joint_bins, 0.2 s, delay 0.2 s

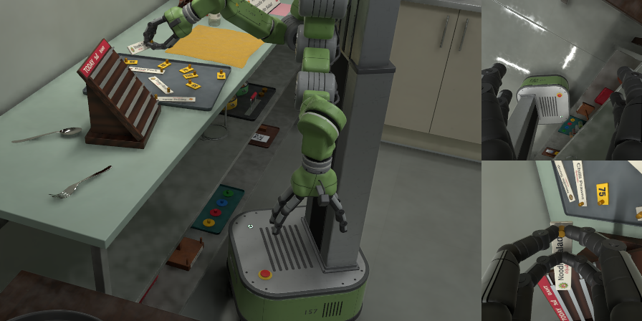R joints -11 -51 61 113 130 91 14, 477 -214 190, 76 -23 -61, -48 44 -76, 3, tips 18 -9 146, 18 10 146, -18 5 145, -18 -5 145. L joints 75 -21 81 53 121 147 -139, 186 583 90, 0 0 -100, 100 -8 0, 126, tips 18 74 147, 18 -74 147, -18 -74 147, -18 74 147. Torso joints 652. Base. Camera 549 1551 927, -17 -81 -56, -98 18 4

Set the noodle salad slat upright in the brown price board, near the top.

128 129 127 127 128 120 117 0 128 128 128 128 128 128 128 128 128 128 128 128 128 128 128 128 128 128 128 255 128 128 128 128 128 128 128 128 128 128 128 128 128 128 128 128
